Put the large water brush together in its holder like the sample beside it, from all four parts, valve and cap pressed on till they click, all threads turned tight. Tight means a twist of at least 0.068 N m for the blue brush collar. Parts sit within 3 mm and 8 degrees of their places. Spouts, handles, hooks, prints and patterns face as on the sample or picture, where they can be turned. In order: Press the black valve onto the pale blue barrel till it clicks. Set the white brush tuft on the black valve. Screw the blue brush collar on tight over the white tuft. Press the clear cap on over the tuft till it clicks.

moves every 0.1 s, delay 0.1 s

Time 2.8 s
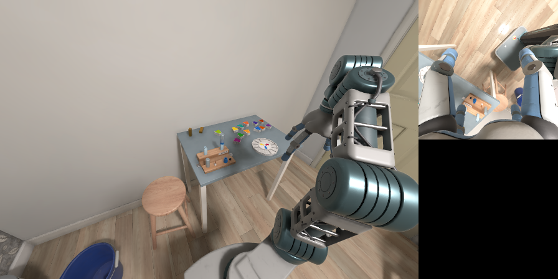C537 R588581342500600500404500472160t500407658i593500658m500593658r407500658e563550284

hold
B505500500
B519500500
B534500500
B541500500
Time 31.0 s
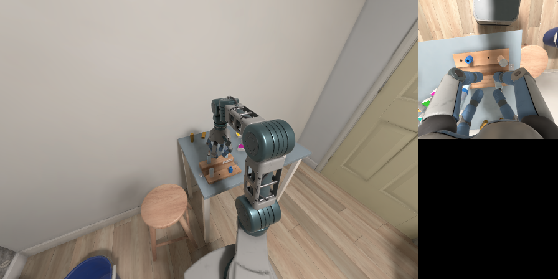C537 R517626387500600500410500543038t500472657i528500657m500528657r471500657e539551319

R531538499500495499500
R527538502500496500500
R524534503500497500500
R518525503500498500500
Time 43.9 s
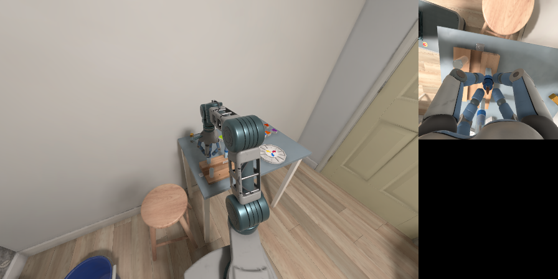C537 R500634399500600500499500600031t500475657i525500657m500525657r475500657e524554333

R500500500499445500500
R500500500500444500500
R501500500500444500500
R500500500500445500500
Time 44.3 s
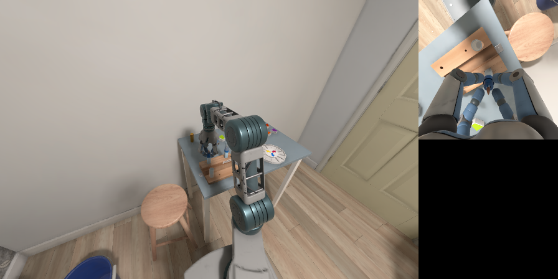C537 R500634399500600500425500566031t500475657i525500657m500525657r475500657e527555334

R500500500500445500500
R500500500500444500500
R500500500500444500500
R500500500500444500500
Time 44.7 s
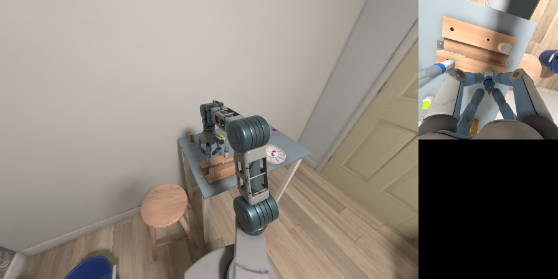C537 R500634399500600500401500489031t500475657i525500657m500525657r475500657e528556334

R500500500500445500500
R500500500500445500500
R500500500500444500500
R500500499500444500500
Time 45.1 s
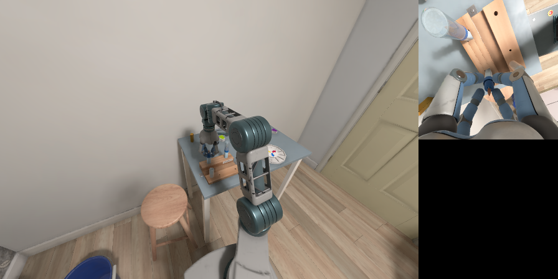C537 R500634399500600500441500419031t500475657i525500657m500525657r475500657e530557335

R500500499500444500500
R500500500500448500500
R500500500500468500500
R500500500500489500500
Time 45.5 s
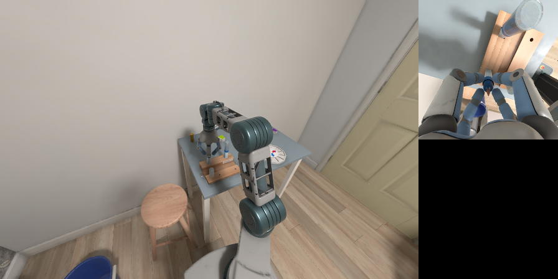C537 R500634399500600500506500400031t500475657i525500657m500525657r475500657e531557335

R500500500500498500500
hold
hold
Rt500505500i496500500m500495500r505500500
hold
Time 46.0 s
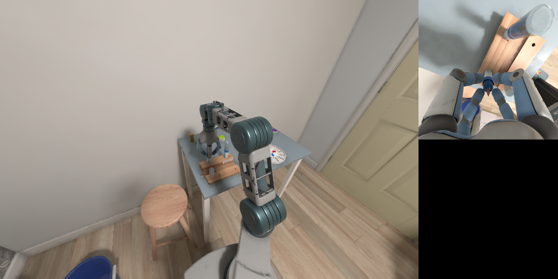C537 R500634399500600500508500400029t500476657i525500657m500524658r476500657e531557335

Rt500505500i496500500m500495500
Rt500505500i496500500m500495500r505500500
Rt500505500i496500500m500495500r505500500
Rt500505500i496500500m500495500r505500500
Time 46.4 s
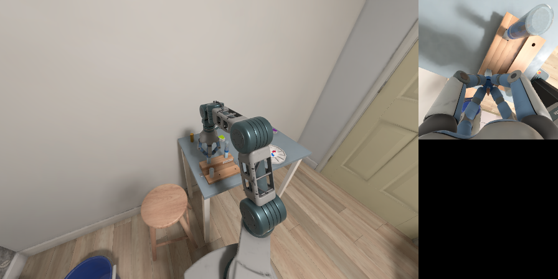C537 R500634399500600500508500400018t500482658i519500657m500519658r481500658e531557335

Rt500499500i496500501m500500499r500500499
Rt500502499i499500500m500497499r502500499
Rt500507497i493500496m500489495r510500495
Rt500512495i486500492m500482492r517500492
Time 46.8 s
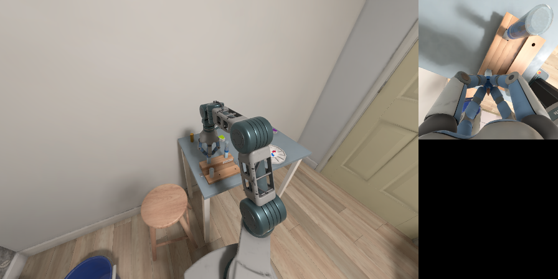C537 R500634399500600500508500400017t500483658i518500658m500518658r482500658e531557335

Rt500510495i487500493m500484492
Rr515500493
hold
Rr514500493
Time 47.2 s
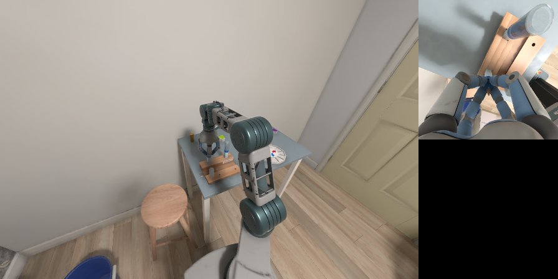C537 R500634399500600500508500400015t500484657i517500657m500517658r483500657e531557335

hold
R500499500500504500500
R500499500500523500500e502501501
R500500500500543500500
R501500500500553500500t500510495i487500493m500484491r515500492
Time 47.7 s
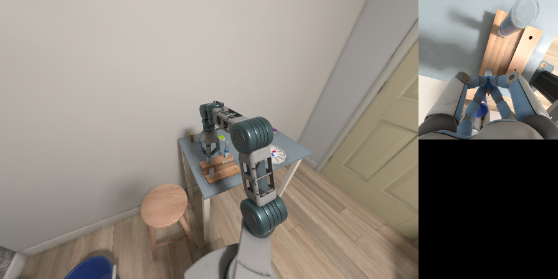C537 R500634399500600500475500403015t500484657i517500657m500517658r483500657e531558335

R500500500500554500500t500511494i485500491m500482490r517500491
R500500500500555500500t500513494i483500491m500480489r519500490
R500500500500555500500t500513493i482500490m500479488r520500489
R500500500500555500500
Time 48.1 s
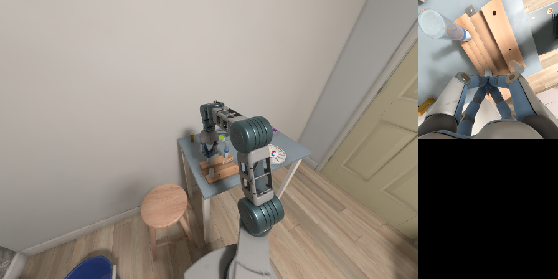C537 R500634399500600500412500452014t500484657i517500657m500517658r483500657e530556335

R500500500500554500500
R500500500500554500500
R500500500500555499500
R500500500500555499500
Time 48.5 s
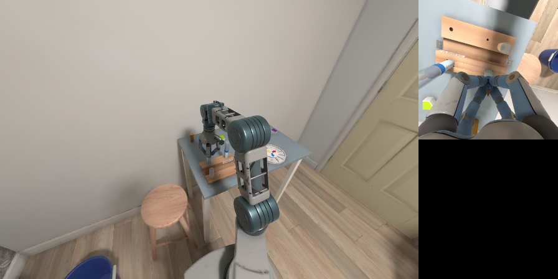C537 R500634399500600500405500531014t500484657i517500657m500517658r483500657e528555334

R500500500500555500500
R500500500500554500500
R500500500500554500500
R500500500500555500500e498500499
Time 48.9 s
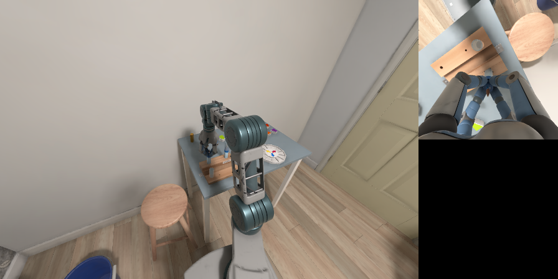C537 R500634399500600500467500594014t500484657i517500657m500517658r483500657e525555333

R500500500500555500500
R501500500500555500500
R499500500500554500500
R500500500500554500500
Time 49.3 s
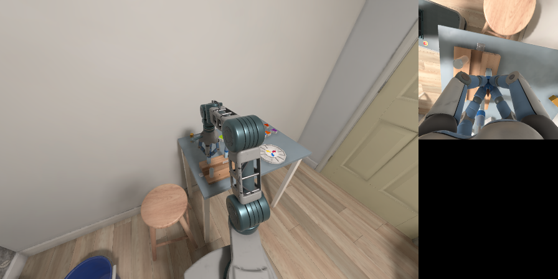C537 R500634399500600500537500593014t500484657i517500657m500517658r483500657e523554333

R501500500500555500500
R500500500500555500500
R500500500501555500500
R500500500501555500500
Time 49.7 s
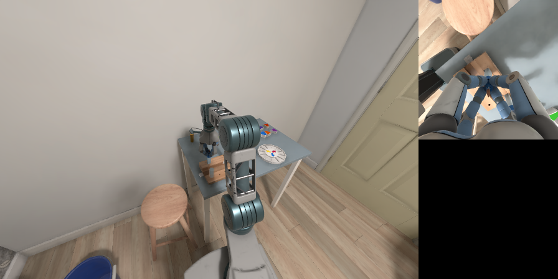C537 R500634399500600500593500536014t500484657i517500657m500517658r483500657e520554331

R500499500500554500500
R500500500500554500500
R500500500500555499500
R500500500500555499500e494500499
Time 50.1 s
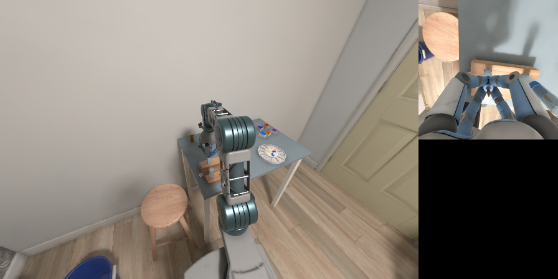C537 R500634399500600500585500448014t500484657i517500657m500517658r483500657e516554331

R500500500500552500500
R500500500500538500500m499479489
R499500500500523500500
R500500500500511500500
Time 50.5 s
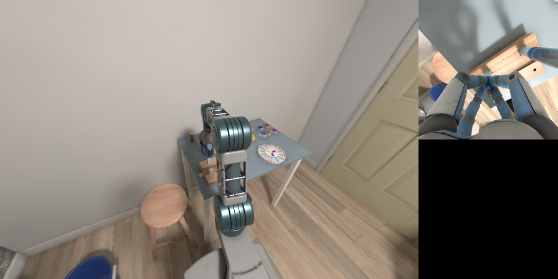C537 R500634399500600500552500414014t500484657i517500657m500517658r483500657e515554330

Rt500511495i485500492m499482490r517500491
Rt500509496i488500494m499485492r514500493
Rm499485492
Rt500508497i490500495m499487494r512500494
Rt500503499i496500498m499494498r505500498
Rt500499500i501500500m500501500r499500500
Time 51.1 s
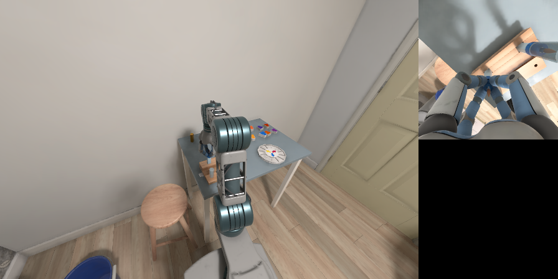C537 R500634399500600500549500413017t500483658i518500657m500518658r482500658e515554330

Rt500497500i503500500m500503500r497500500
Rt500496500i504500500m500505500r496500500
Rt500493499i508500500m500507499r493500499
Ri505500500m500505499
Rt500496500r497500500
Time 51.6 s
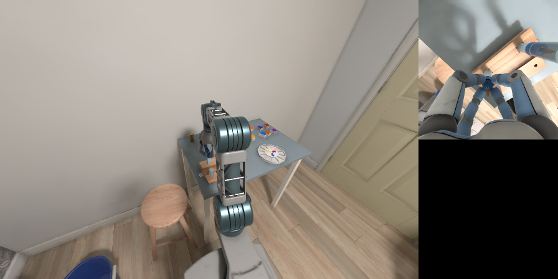C537 R500634399500600500549500413029t500476657i524500657m500524658r476500657e515554330

R500500500500499500500
R500500500500482500500
R500500500500459500500
R500500500500447500500
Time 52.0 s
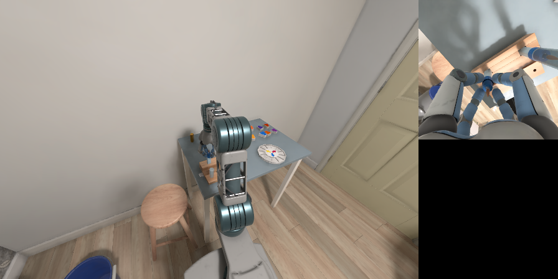C537 R500634399500600500572500431032t500475658i525500657m500525657r475500657e516554331

R500499500500445500500
R500499500500444500500
R500500500500444500500
R500500500500444501500
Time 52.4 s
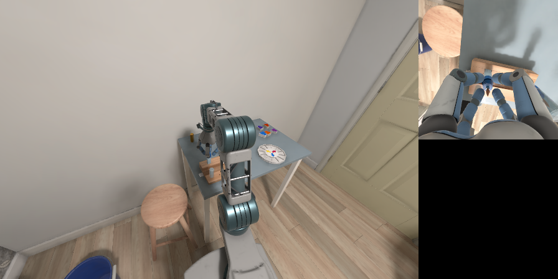C537 R500634399501600500600499507032t500475658i525500657m500525657r475500657e518554331

R500500500500445501500
R501500501500445500500
R501500501500444500500
R500500500500444500500e510502503
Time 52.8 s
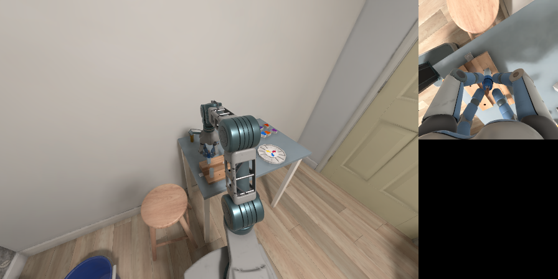C537 R500634399500600500562500578032t500475658i525500657m500525657r475500657e522554332

R500500499500445500500
R500500500499445500500
R500500500499444500500
R500500500500444500500
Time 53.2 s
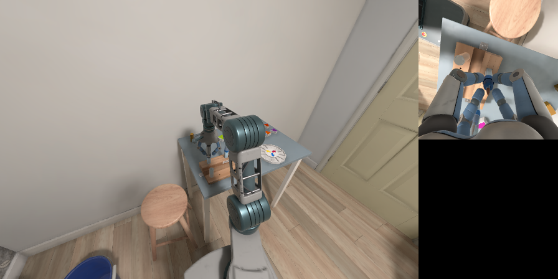C537 R500634399500600500484500599032t500475658i525500657m500525657r475500657e525555333

R500500500500444500500
R500500500500445500500
R500500500500445500500
R500500500500444500500
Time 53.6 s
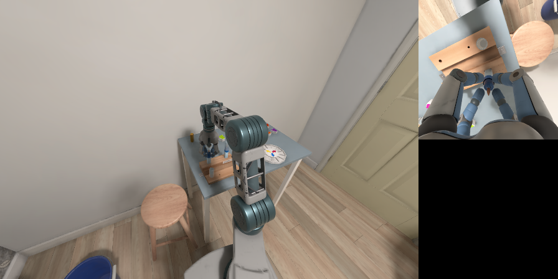C537 R500634399500600500416500555032t500475658i525500657m500525657r475500657e527555334

R500500500500444500500
R500500500500445500500
R500500500500445500500
R500500500500444500500
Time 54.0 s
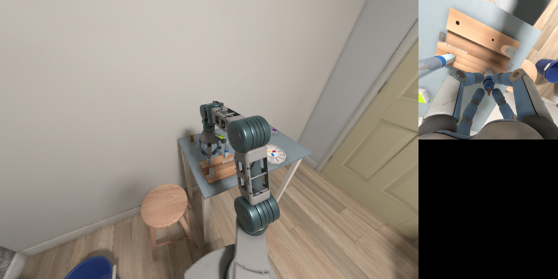C537 R500634399500600500403500475032t500475658i525500657m500525657r475500657e529556334

R500500500500444500500
R500499500500444500500
R500500500500445500500
R500500500500445500500
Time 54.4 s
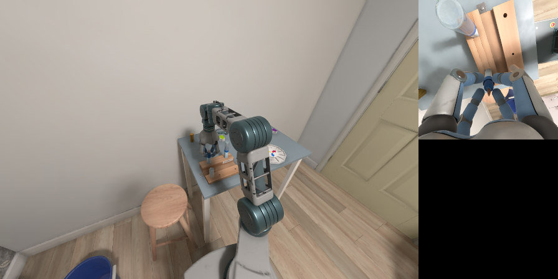C537 R500634399500600500454500411032t500475658i525500657m500525657r475500657e530557335

R500500500500446500500
R500500500500463500500
R500500500500485500500
hold
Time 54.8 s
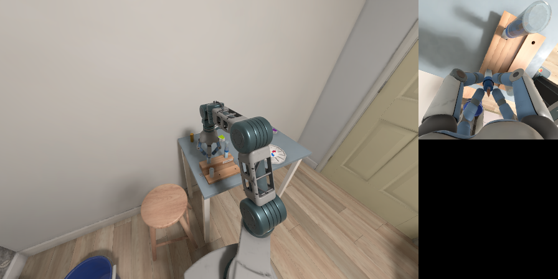C537 R500634399500600500506500400032t500475658i525500657m500525657r475500657e531557335

hold
Rt500504500i498500500m500497500r504500500
R501500500500500500500t500505500i496500500m500496500r505500500
Rt500505500m500496500r505500500
Rt500505500i496500500m500496500r505500500
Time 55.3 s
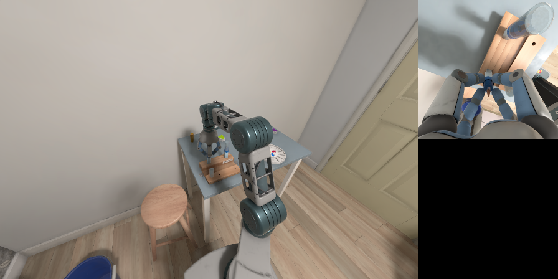C537 R500634399500600500506500400025t500478658i522500657m500523657r479500658e531557335

Rt500505500i496500500m500496500r505500500
Rt500505500i496500500m500496500r505500500
Rt500506500i496500500m500495500r503500500
Rt500504498i495500498m500495498r506500497
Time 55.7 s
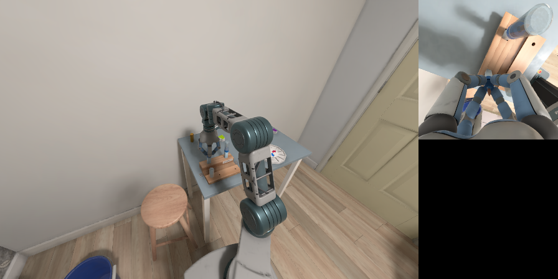C537 R500634399500600500506500400018t500483658i519500657m500520658r482500658e531557335

Rt500508495i488500493m500487493r514500492
Rt500512492i481500489m500480488r521500488
Rr519500489
Rm500482490
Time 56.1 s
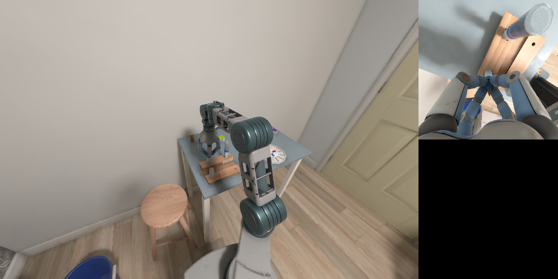C537 R500634399500600500506500400015t500484657i518500657m500518657r484500657e531557335

hold
hold
R500500500500523500500
R500500500500545500500e500500500
R499500500500554500500
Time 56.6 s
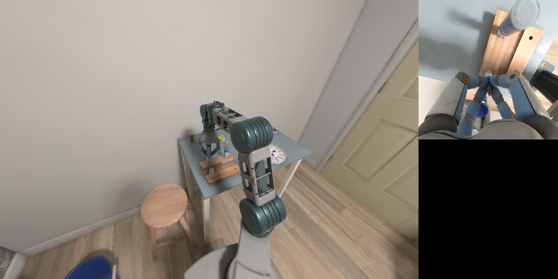C537 R500634399500600500464500407014t500484657i518500657m500518657r484500657e531557335

R500500500500554500500
R500500500500554500500
R500500500500554500500
R500500500500555500500
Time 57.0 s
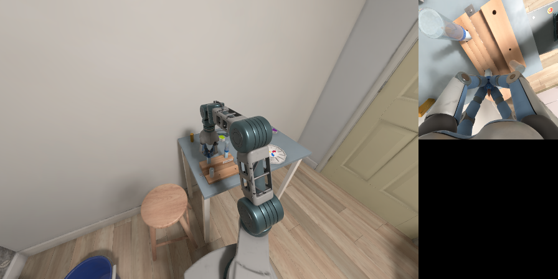C537 R500634399500600500412500452014t500484657i518500656m500518657r484500657e530556335

R500500500500555499500
R500499500500554499500
R500500500500554500500
R500500500500555500500
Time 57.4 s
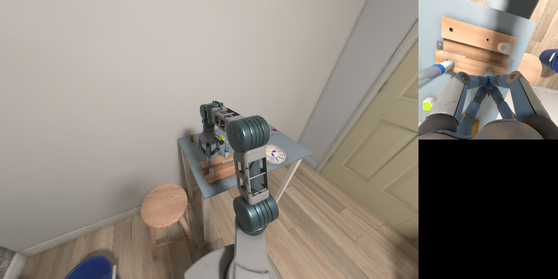C537 R500634399500600500405500531014t500484657i518500656m500518657r484500657e527555334

R500500500500555500500e498499499
R500500500500554500500
R501500500500554500500
R500500500500555500500
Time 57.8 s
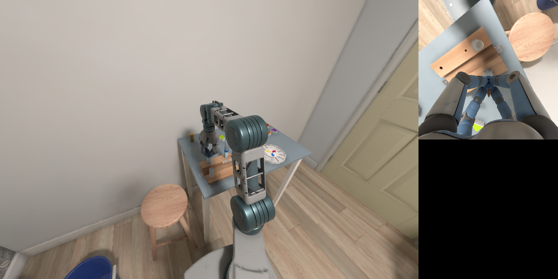C537 R500634399500600500458500591014t500484657i517500656m500518657r484500657e526555333

R500500500500555500500
R500500500500554500500
R500500500500554500500
R500500500500554500500
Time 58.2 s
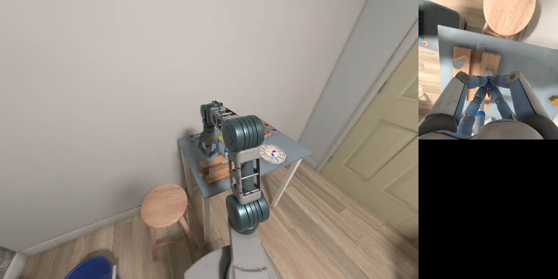C537 R500634399500600500537500593014t500484657i517500656m500518657r484500657e523554333

R500500500500554499500
R500500500500555499500e495499498
R500500501501556500500
R501500502501556500500
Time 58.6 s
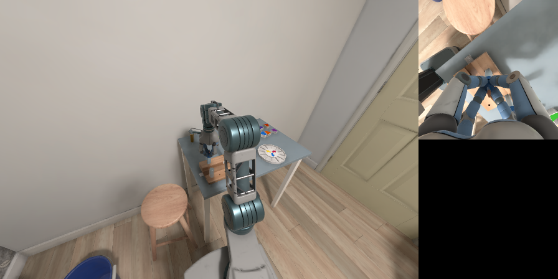C537 R500634399500600500593500538014t500484657i517500656m500518657r484500657e520554332

R501500501500556500500
R501500501500556500500
R502500501500556500500
R501500501501556499500
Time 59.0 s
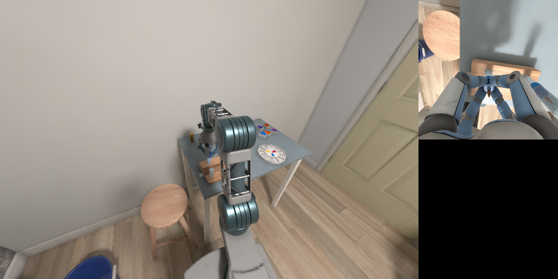C537 R500634399500600500592500460015t500484656i518500656m500518657r484500657e517554331

R502500501500554499500
R502500500500541500500
R501500500500526500500
R502500500500513500500t500510495m500480489
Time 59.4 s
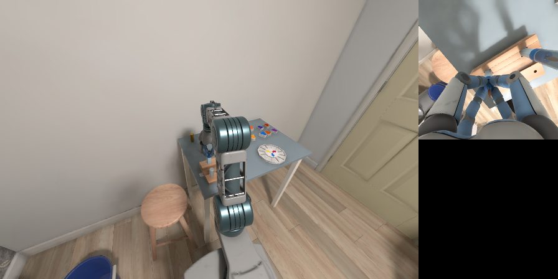C537 R500634399500600500554500416015t500485656i518500656m500519657r484500657e514554330

hold
hold
R502500499500502499500t500507496i487501493m500485492r514501492
Rt500503499i496500498m500495498r505500498
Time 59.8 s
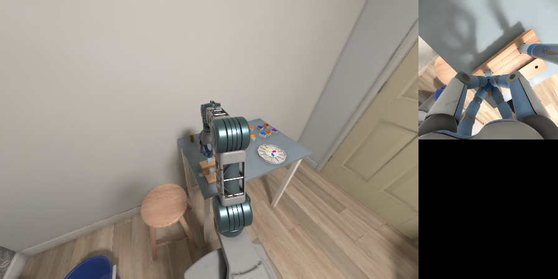C537 R500634399500600500551500414015t500485656i517500656m500519657r484500657e514554330

Rt500499500i501500500m500501500r499500500
Rt500497500i503500500m500504500r497500500
R501500500t500496500i505500500m500506500r496500500
Rt500493500i507500500m500507500r493500499
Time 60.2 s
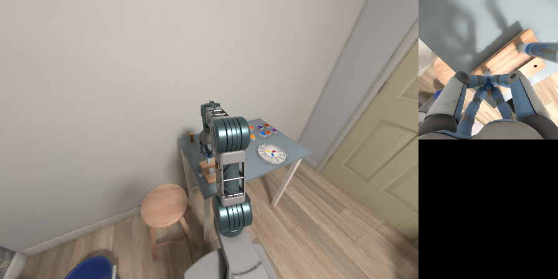C537 R500634399501600500550500413022t500481657i520500657m500522657r481500657e514554330

Ri504500501m500503501r494500500
Rm500501500
hold
Rt500499501
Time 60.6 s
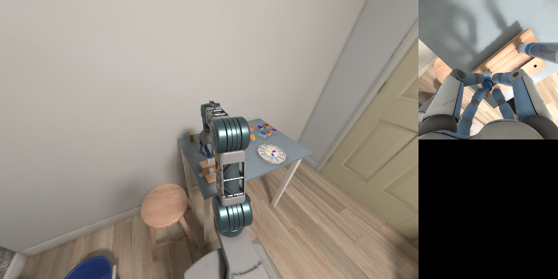C537 R500634399501600500550500413031t500475657i525500658m500525657r475500657e514554330

hold
hold
R500498500500496500500t500495500i506500500m500506500r494500500
R500495500500490500500
R500490500500482501500
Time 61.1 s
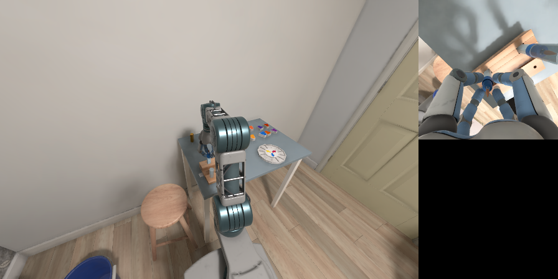C537 R500633399501600500556500417038t500471658i528500658m500529657r471500657e514554330

R500486500500475501500t500498500r498500500
R501483497500468500500e509498497
R502481493500463500500
R504480487500458500500
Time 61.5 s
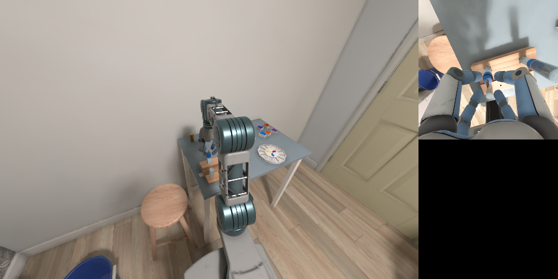C537 R500626398500600500587500450042t500470658i530500658m500531657r469500657e518553328

R505481481500454500500
R505492476499452500500
R506505474499451500500
R504517477499451500500
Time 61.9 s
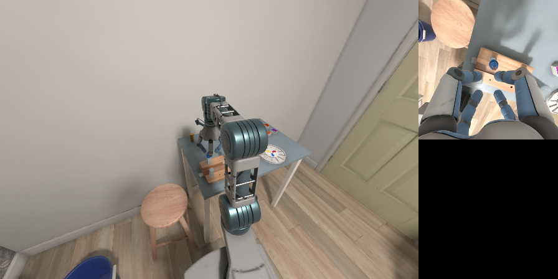C537 R503623388500600500598500519042t500470658i530500658m500531657r469500657e523551319

R503524481500453500500
R502526485500456500500
R502525487499460500500
R501520489499465500500e510500500
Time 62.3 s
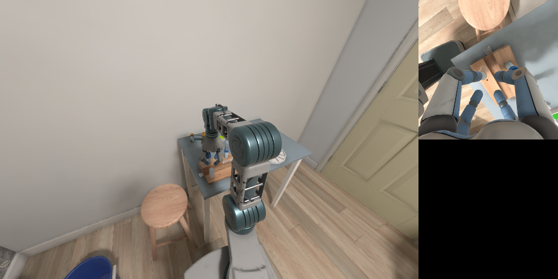C537 R504634381500600500566500575042t500470658i530500658m500531657r469500657e528550316

R501516491500471500500
R501511494500479500500
R500506497500487500500
R500503499500494500500
